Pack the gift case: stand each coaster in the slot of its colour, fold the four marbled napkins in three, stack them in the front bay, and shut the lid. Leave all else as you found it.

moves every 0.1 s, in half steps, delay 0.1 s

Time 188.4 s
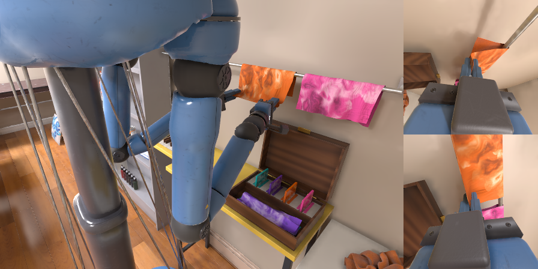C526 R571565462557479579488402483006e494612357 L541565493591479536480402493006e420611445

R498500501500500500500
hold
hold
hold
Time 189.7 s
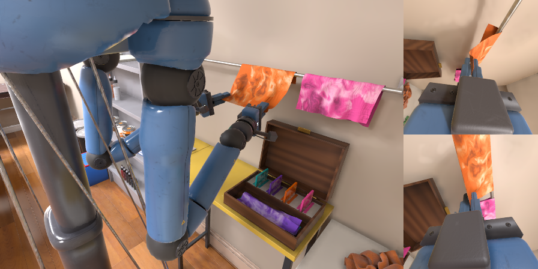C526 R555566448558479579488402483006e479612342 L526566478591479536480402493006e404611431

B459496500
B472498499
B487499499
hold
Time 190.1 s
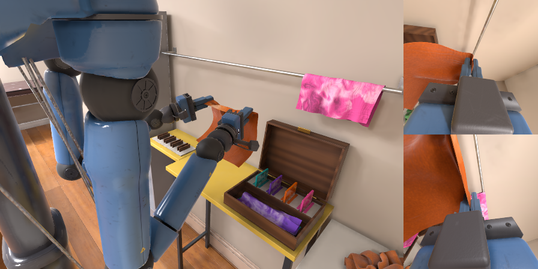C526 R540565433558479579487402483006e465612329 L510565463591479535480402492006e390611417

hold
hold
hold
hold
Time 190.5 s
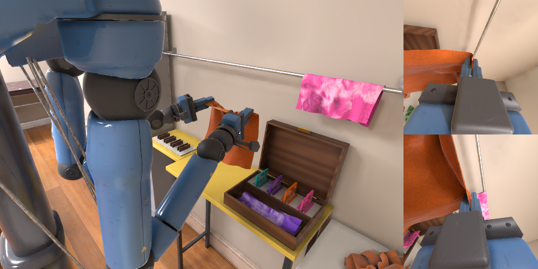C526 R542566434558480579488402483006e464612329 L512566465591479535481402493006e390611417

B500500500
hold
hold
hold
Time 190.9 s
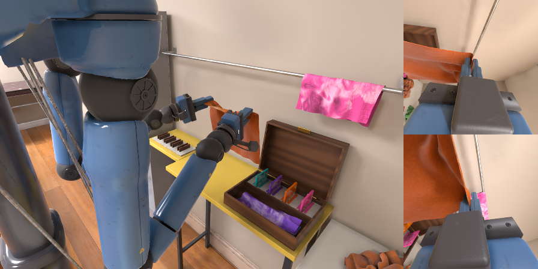C526 R541565433558479579488402483006e464612329 L511565464591479535480402493006e390611417

hold
hold
R500498497498502501500 L500498497498500501500
R503500497497502503500 L503500497498498504500
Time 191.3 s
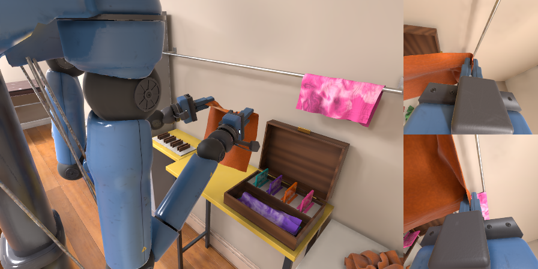C526 R541566434558479579488402483006e464612329 L512566465591479535480402493006e390611417

R509502498495502504500 L507502499498496507500
R513506497492506507500 L511504498495496510500
R519506494489508509500 L516506497493496514500
R520506493486508512500 L519508497493494517500
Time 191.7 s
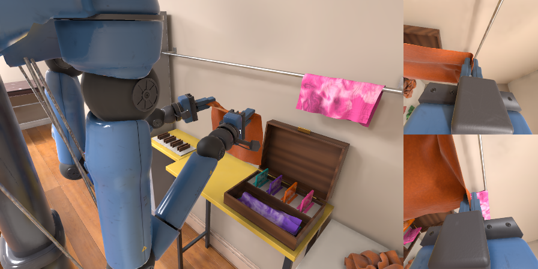C526 R543566433561484578491401487006e465612330 L513566464591484538485401495006e392611419

R523508490483510514500 L522508494492492518500
R529510488482512516500 L525512492490490522500
R535514488479510518500 L530514492487490525500
R538518486479510521500 L535516491484490527500
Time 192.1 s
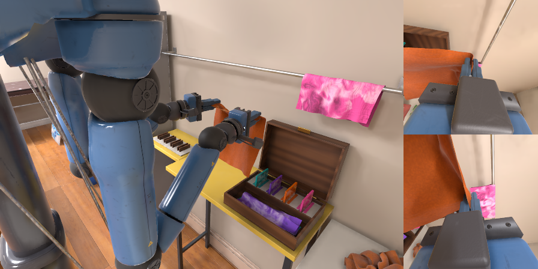C526 R548568431567500574500400500006e468612335 L518568463590500544499400500006e400612422

R539518484477508522500 L535520488485488529500
R538520483477506522500 L535522486485488529500
R537522481477506522500 L535522486482490528500
R538522480477504522500 L537522484481490527500
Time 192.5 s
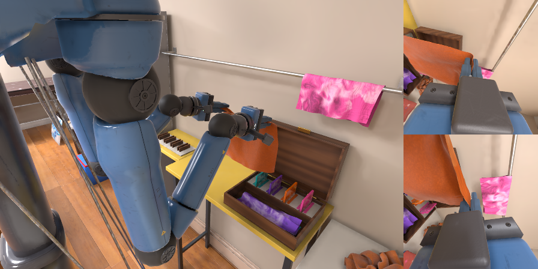C526 R557572428569523568517403516006e476612343 L526572461583523550519403513006e417611424

R540524479477502522500 L537524481481490527500
R541526478476500524500 L540526479481490527500
R540526476477500525500 L541526478481490527500
R542526475478500524500 L540526476481490527500
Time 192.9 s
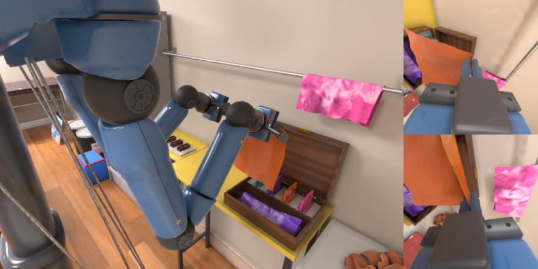C526 R566578423565546561533411532006e487610352 L534578457572546552537411528006e435607424

R542528472479500521500 L539528474480492525500
R542530472479500521500 L537530473481492524500
R539532474481500521500 L536532474484492522500
R537532473483502517500 L537534476484494519500
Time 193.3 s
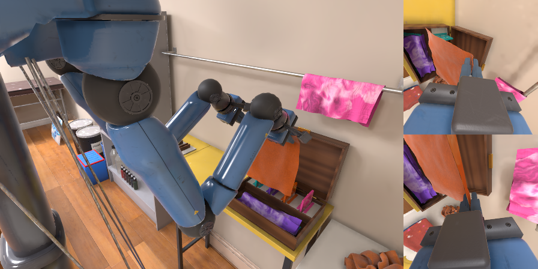C526 R575584417555566552548425546006e499606357 L543584451557566548550425543006e451600423

R534532476485502516500 L534532478485496516500
R530532480488500513500 L528530481488496513500
R524528482489500509500 L523528483491498511500
R519524486492500507500 L518526484492498507500
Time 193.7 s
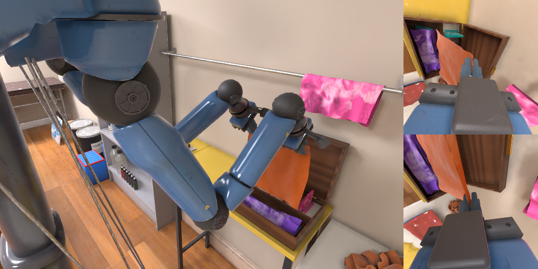C526 R583592412546578543557437553006e507602358 L551592446546578543557437553006e460594422

R514520488495500504500 L514520488495498504500
R509516492497500503500 L509516492497500503500
R505512496 L506510495
R503506497498500501500 L504506499498500501500
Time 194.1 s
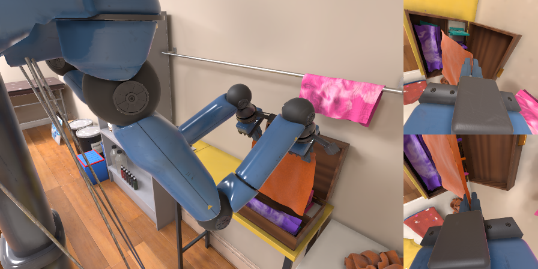C526 R586597410542581540559442556006e509602358 L554597444542581540559442556006e462592422

R502502499
L500500500
R500500500
hold
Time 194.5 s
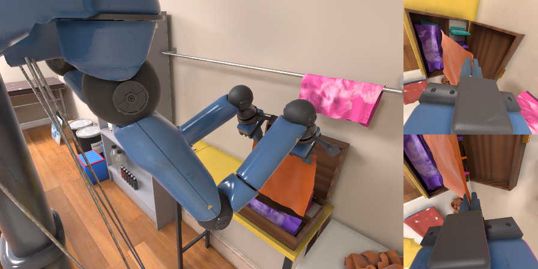C526 R587598409542582539559443556006e509602358 L555598444542582539560443556006e462592422

hold
hold
hold
hold
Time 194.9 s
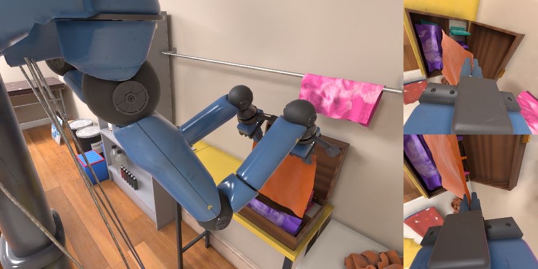C526 R587598409542582539559442556006e509602358 L555598443542582539560443556006e462592422

hold
hold
hold
hold
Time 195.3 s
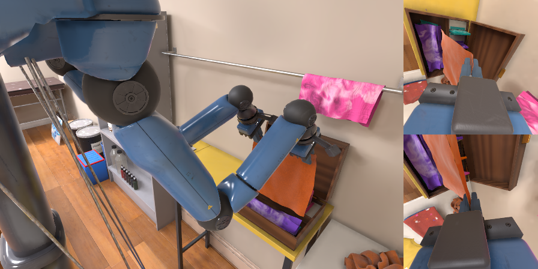C526 R587598409542582539559442556006e509602358 L555598443542582539560443556006e462592422

hold
hold
hold
hold
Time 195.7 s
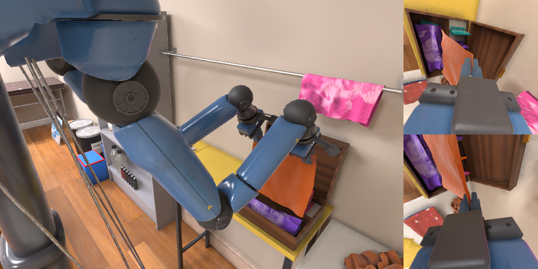C526 R587598409542582539559442556006e509602358 L555598443542582539560443556006e462592422

hold
hold
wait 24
R500504500 L500506500
R501512502 L501512502
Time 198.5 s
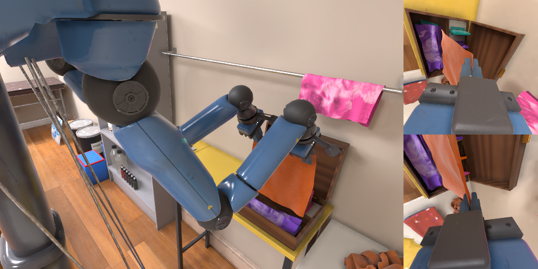C526 R587598409542582539559442556006e509602358 L555598443542582539559443556006e462592422

R503522503 L503522503
R504532502 L503532503
R503538500 L501538502
R499538498 L499538498
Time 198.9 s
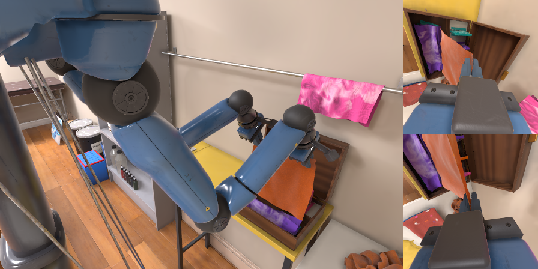C526 R588603410542582539559443556006e507603357 L555602444542582540559443556006e461593422

R491536492 L492534491
R484530485 L484532485
R479526479 L477528480
R475524477 L475524477
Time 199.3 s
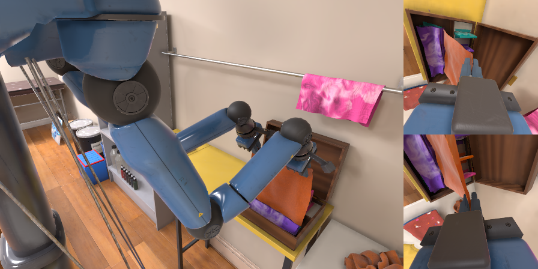C526 R586611408542582539559442556006e502605354 L554611442542582539560443556006e457596421

R475522477 L475522477
R475522477 L473522475
R473524475 L473522475
R473524475 L475524477
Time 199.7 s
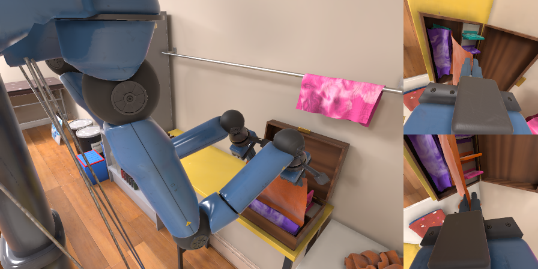C526 R581616403542582539559442556006e494608349 L548616437542582540559442556006e451600419

R475522477 L475524477
R475522477 L475524477
R473524475 L473524475
R473524475 L475522474
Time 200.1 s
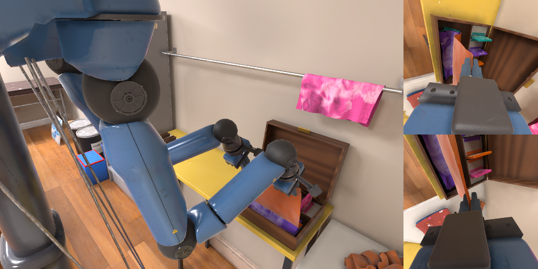C526 R575621398542582539559442556006e486611345 L543621432542582540559442556006e445603418

R478520477 L478522477
R480518480 L480518480
R487516488 L485514489
R493512495 L493512495
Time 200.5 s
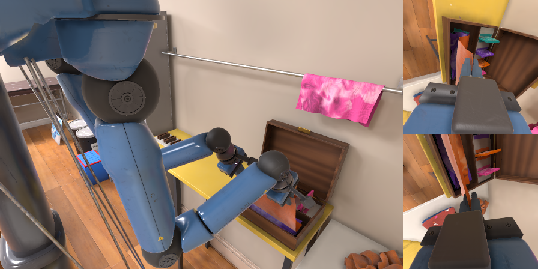C526 R570626393542582539559442556006e479612341 L538626427542582540559442556006e439605417

R503514503 L501514502
R509520508 L509518508
R516524515 L516524515
R519526518 L520530520
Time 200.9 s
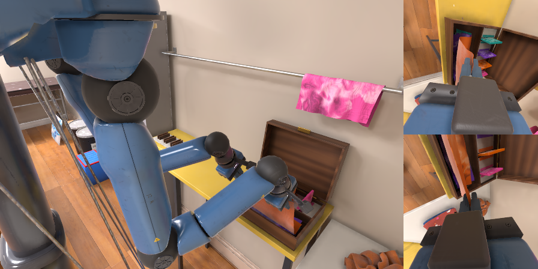C526 R570629393542582539559442556006e478612341 L538629427542582540559442556006e438606417

R521526521 L521528521
R524526522 L524526522
R524524522 L524524522
R525522523 L524522524
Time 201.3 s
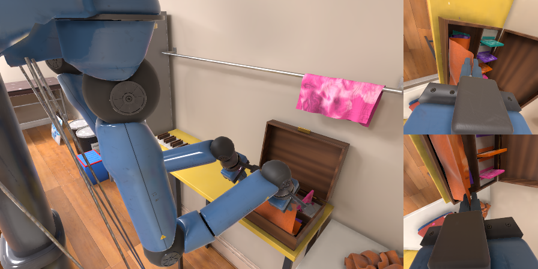C526 R575636398542582539559443556006e481612342 L543636432542582540560443556006e441605418

R524524524 L524522524
R524522524 L525522523
R525522523 L525522523
R525522523 L525522523
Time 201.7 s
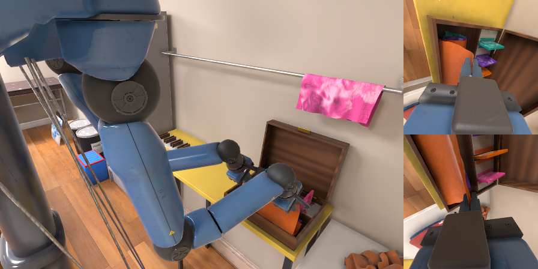C526 R580641403542582539559443556006e486611345 L548641437542582540560443556006e445603420

R525522523 L525522523
R525522523 L524524524
R524522524 L524522524
R524522524 L524522524
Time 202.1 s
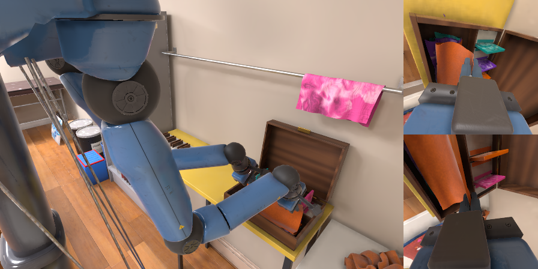C526 R586646408542582539559443556006e491609348 L554646442542582540560443556006e450600421

R523520520 L523520520
R520516517 L520518517
R512512511 L513512512
R504510505 L504510505
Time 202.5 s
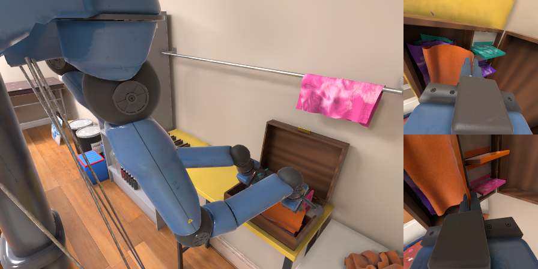C526 R591651413542582539559443556006e496608352 L559651447542582540559442556006e455597423

R497512500 L499512498
R493516495 L493514495
R488520489 L488518489
R484518485 L484518485
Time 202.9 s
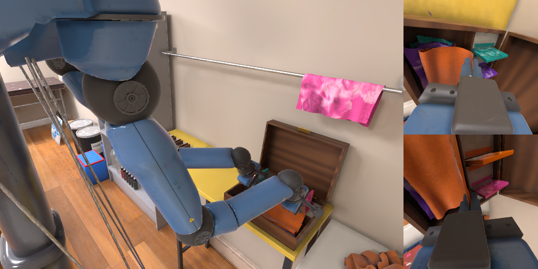C526 R591654413542582539559442556006e496608352 L559654447542582540560443556006e455597423

R481514482 L481514482
R479510479 L477510480
R476508478 L476508478
R476506478 L475508477
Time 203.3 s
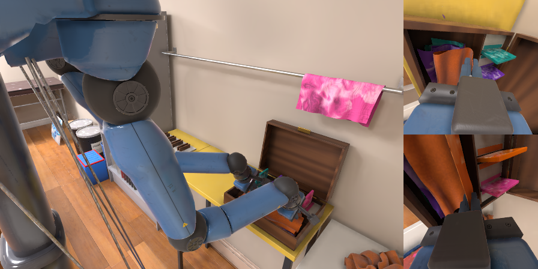C526 R587657409542582539559442556006e492609349 L555657444542582540559442556006e451599422

R478506477 L476506478
R480506480 L479506481
R485504486 L485504486
R491502492 L491502492
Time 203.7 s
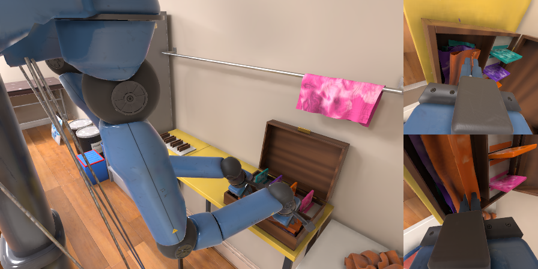C526 R582659405542582539559442556006e486611346 L550659439542582540559442556006e446602420

R496500495 L496502495
R499500498
hold
hold
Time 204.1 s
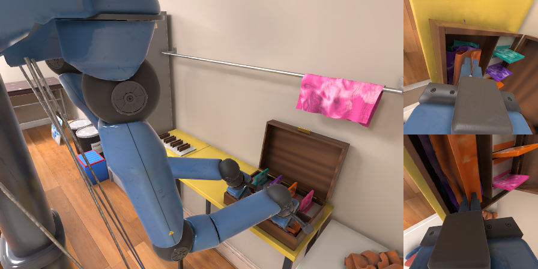C526 R581659404542582539559442556006e485611345 L549659438542582540559442556006e445603420

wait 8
R500500500500500500514 L500498500500500500514
hold
hold
hold
hold
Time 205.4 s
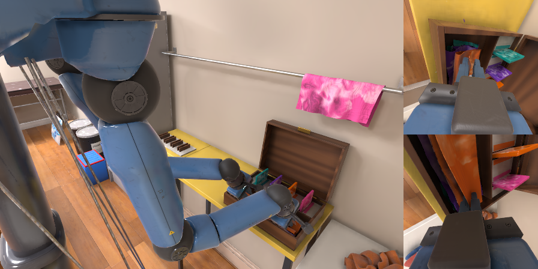C526 R581659404542582539559442556006e485611345 L549659438542582540559442556020e445603420

hold
hold
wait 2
R496496498 L496496498
R493490495 L495492497
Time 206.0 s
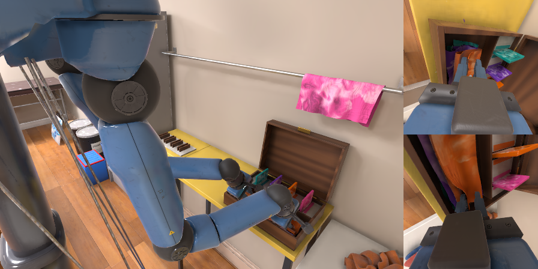C526 R581659404542582539559442556020e485611345 L549659438542582540559442556020e445603420

R491484492 L491486492
R488478489 L487478488
R484474485 L484472485
R483468483 L483468483
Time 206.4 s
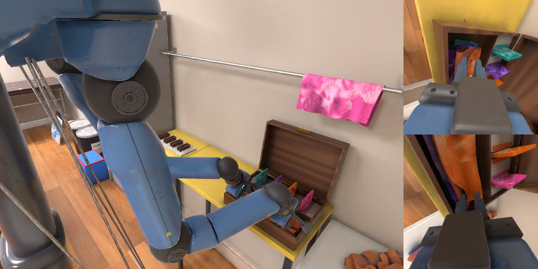C526 R579656402542582539559442556020e483611344 L547656436542582540560443556020e443604420

R481464482 L481464482
R481464482 L481464482
R484470487 L485470486
R489480491 L489480491
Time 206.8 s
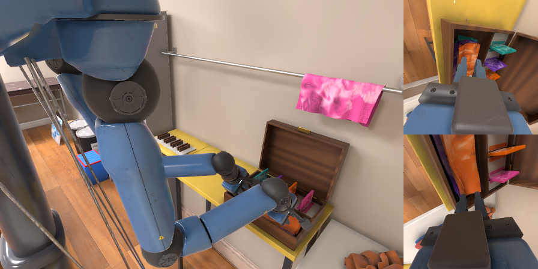C526 R575649398542582539559442556020e479612341 L543649432542582539559442556020e439605419

R496490495
hold
L500500500
hold
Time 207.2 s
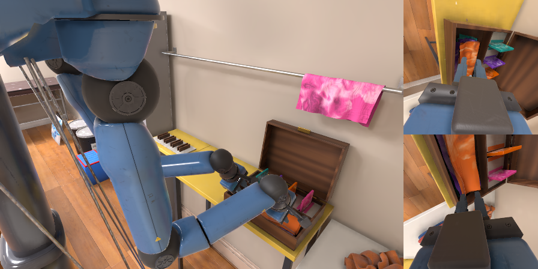C526 R574646397542582539559442556020e478612341 L542646431542582539560442556020e438606418

R500498500500500500503 L500498500500500500503
R502494499502502499500 L502494499502502499500
R503486497503504497508 L503488497502506496508
R509478495503506497500 L507478496502510496500
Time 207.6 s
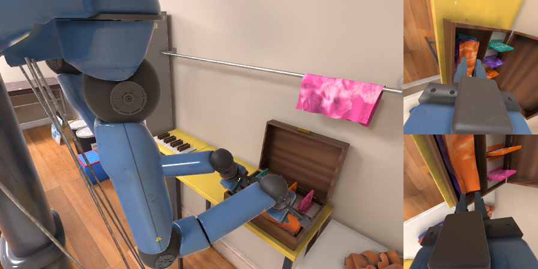C526 R574645397542581539559442556020e478612341 L542645431542582540560442556020e438606418

R512470492503510495514 L512468495503514495506
R515462490506512492500 L515460493506518492500
R518456490508512491505 L518456490506520489505
R521450487508514488500 L521450487507524486500
